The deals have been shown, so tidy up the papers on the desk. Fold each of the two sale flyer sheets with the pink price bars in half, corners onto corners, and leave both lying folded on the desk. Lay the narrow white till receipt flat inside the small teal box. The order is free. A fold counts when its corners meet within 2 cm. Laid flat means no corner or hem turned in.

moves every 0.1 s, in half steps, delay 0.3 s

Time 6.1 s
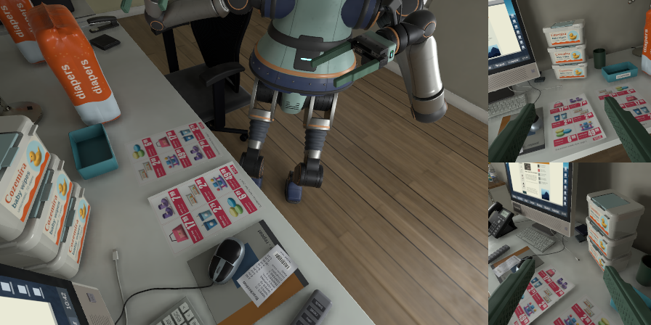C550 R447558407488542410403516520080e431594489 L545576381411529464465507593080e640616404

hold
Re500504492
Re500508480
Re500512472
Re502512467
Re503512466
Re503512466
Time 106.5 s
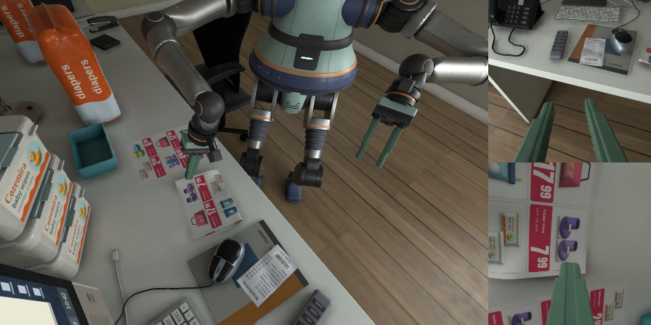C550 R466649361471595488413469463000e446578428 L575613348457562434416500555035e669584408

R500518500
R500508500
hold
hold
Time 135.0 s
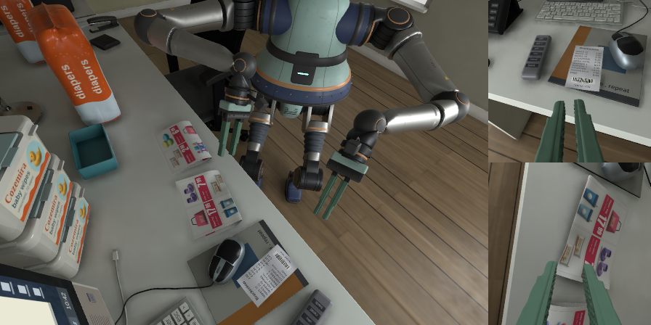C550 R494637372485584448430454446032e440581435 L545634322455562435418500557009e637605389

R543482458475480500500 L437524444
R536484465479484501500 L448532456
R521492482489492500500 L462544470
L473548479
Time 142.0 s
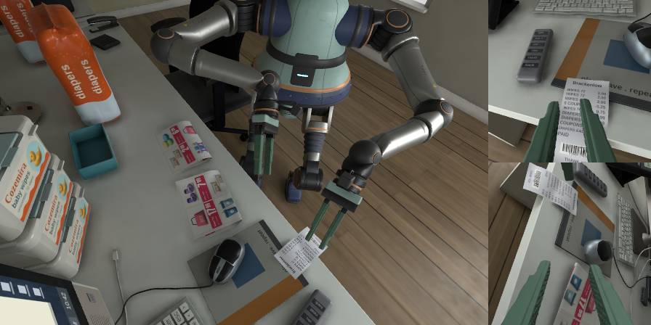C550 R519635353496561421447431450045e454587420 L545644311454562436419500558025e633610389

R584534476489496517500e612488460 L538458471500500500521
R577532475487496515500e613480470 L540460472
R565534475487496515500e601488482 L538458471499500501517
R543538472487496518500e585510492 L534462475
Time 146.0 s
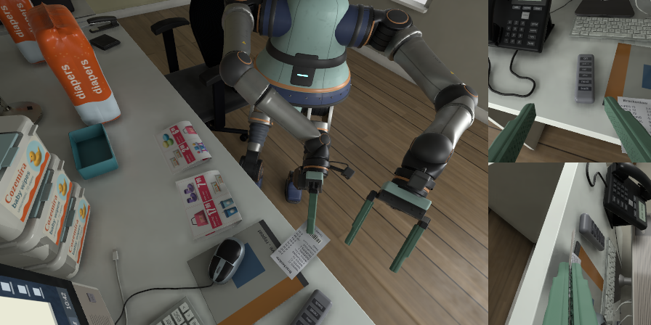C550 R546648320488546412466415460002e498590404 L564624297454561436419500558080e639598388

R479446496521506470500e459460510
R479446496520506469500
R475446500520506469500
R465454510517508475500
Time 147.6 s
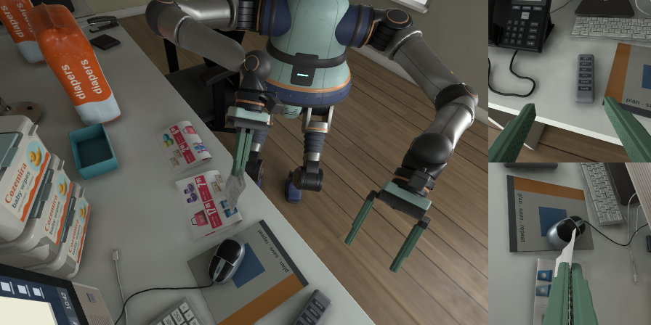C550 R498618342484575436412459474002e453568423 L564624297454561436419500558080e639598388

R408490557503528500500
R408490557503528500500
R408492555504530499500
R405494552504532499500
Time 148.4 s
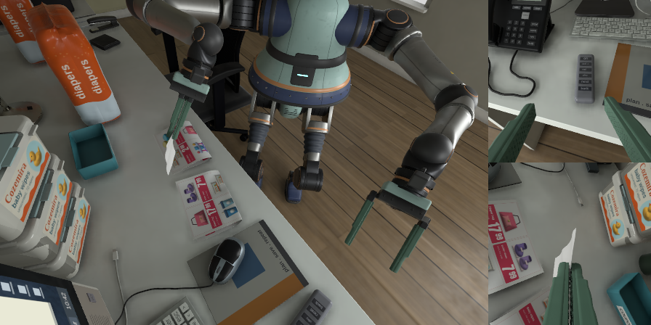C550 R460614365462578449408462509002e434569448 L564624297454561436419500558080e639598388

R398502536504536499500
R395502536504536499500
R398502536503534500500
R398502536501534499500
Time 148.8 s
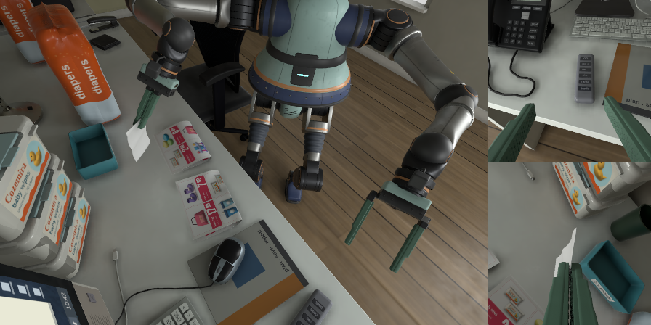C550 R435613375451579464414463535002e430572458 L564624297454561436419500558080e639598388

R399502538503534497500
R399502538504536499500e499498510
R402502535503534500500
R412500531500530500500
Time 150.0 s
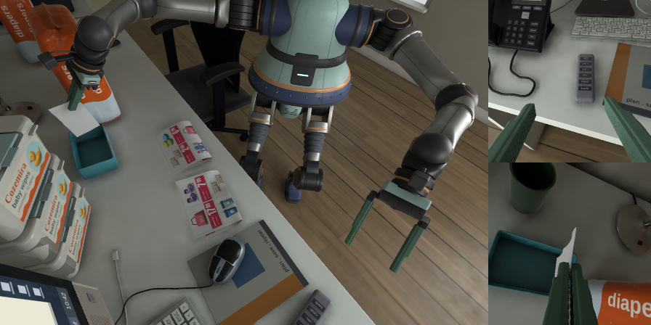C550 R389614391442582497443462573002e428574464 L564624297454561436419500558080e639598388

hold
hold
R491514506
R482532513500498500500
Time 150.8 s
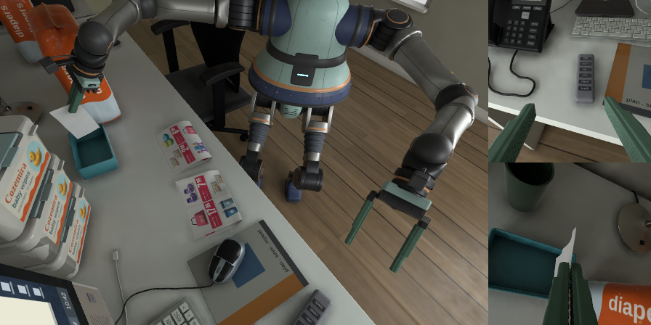C550 R387619392442582496442462572002e428576465 L564624297454561436419500558080e639598388

R506544489501498501500
R514538477503500503500
R521532468504500504500
R523530466
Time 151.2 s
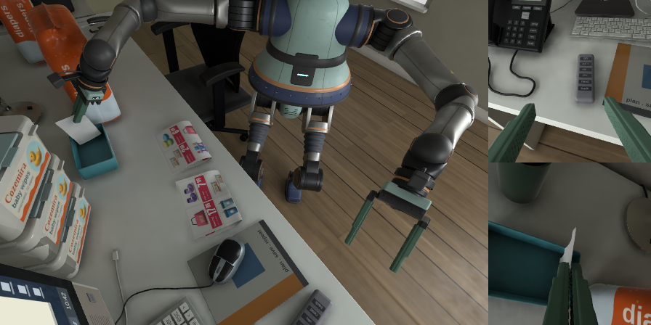C550 R385628394442582496442462572002e427579468 L564624297454561436419500558080e639598388

R523530469501500501500e510494462
R521532470e510496465
R520532472501500501500e510504468
R517536477
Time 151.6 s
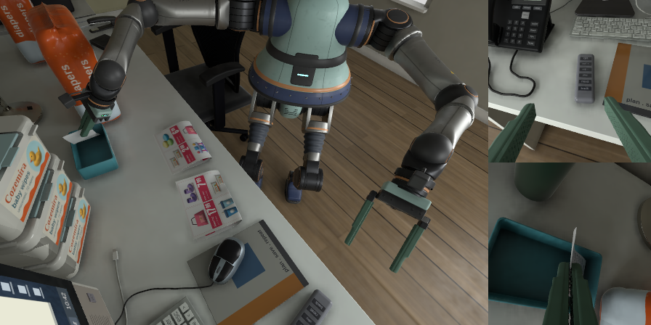C550 R390637387441581498442459571002e428580460 L564624297454561436419500558080e639598388

R516534482503500503500
R514532486507500504500
R511530486507500504500
R509526489504500504500
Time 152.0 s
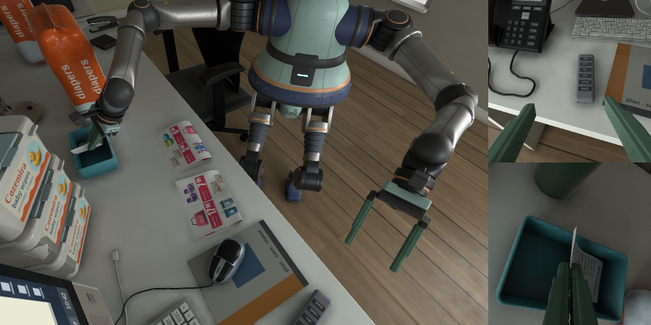C550 R394644382440580499443458570002e431580453 L564624297454561436419500558080e639598388

R506514494
hold
hold
hold
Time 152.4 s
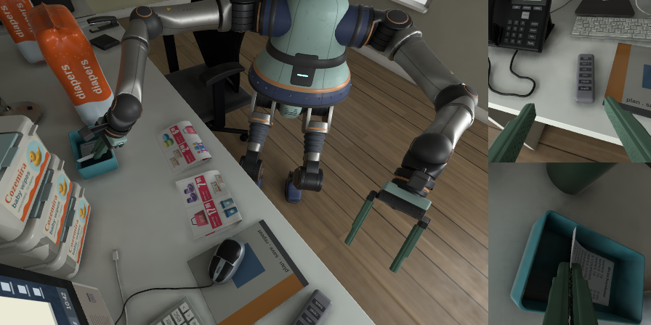C550 R396651379437578503444453569002e433582447 L564624297454561436419500558080e639598388

R499494499500498500510
R499488499500498500514
R503478492
R509468486500500500509
R516454485
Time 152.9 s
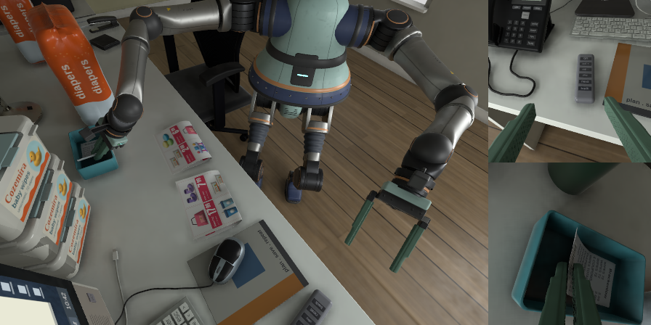C550 R396650379437578502444453568011e433582447 L564624297454561436419500558080e639598388

R523442486500500500514
R528428489
R534418492500500500519
R537418497
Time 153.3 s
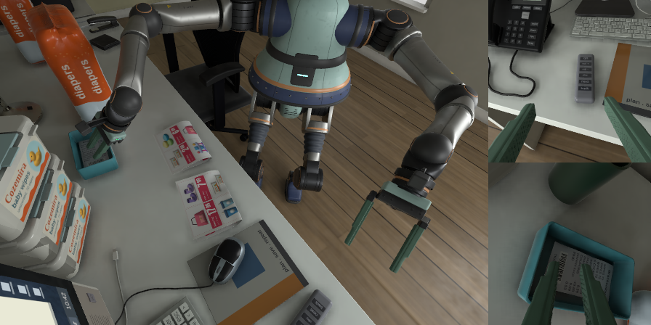C550 R398642376437578502444453568028e434580446 L564624297454561436419500558080e639598388

R538428502501500499519
R540448509
R539466517500500500520
R538474521
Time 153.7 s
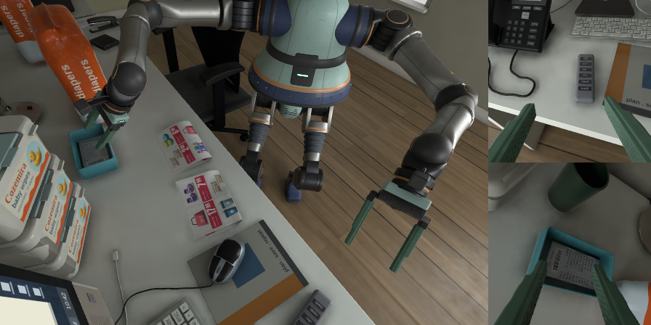C550 R406625375437578501444453568056e434575445 L564624297454561436419500558080e639598388

R535478521
R523488514
hold
R500500500
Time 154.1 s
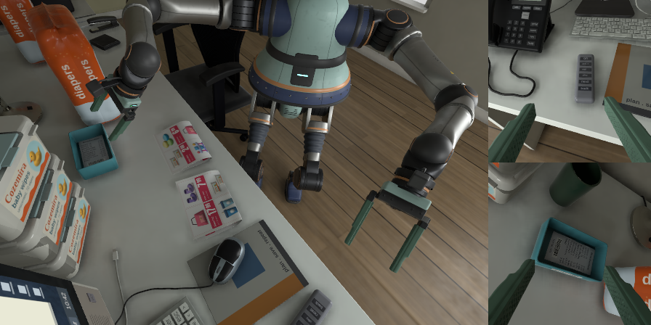C550 R414617379437578501443453568080e434571447 L564624297454561436419500558080e639598388

hold
hold
hold
hold
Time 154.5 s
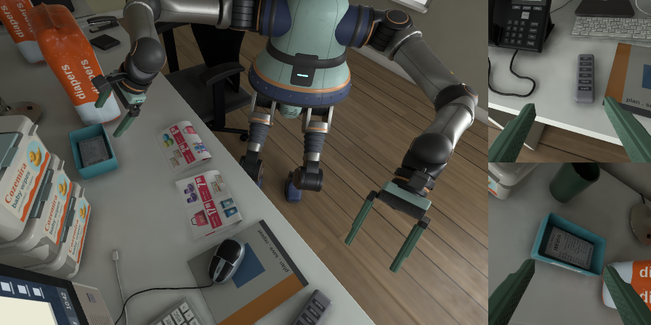C550 R416616380437578501443453568080e434571448 L564624297454561436419500558080e639598388

hold
hold
hold
hold
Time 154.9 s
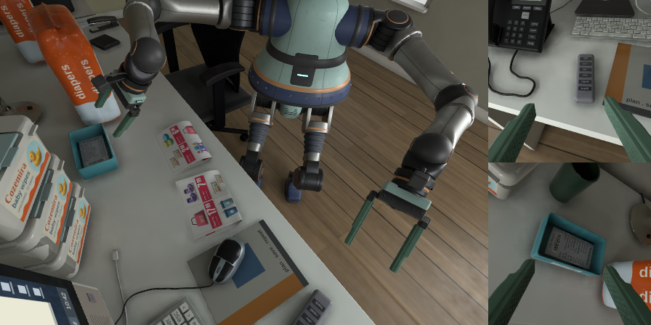C550 R416616380437578501443453568080e434571448 L564624297454561436419500558080e639598388

hold
hold
hold
hold
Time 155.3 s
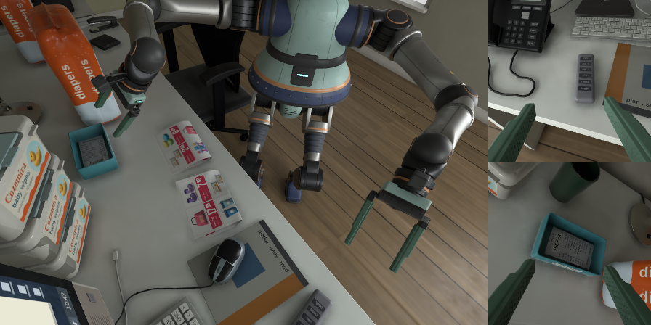C550 R416616380437578501443453568080e434571448 L564624297454561436419500558080e639598388

done
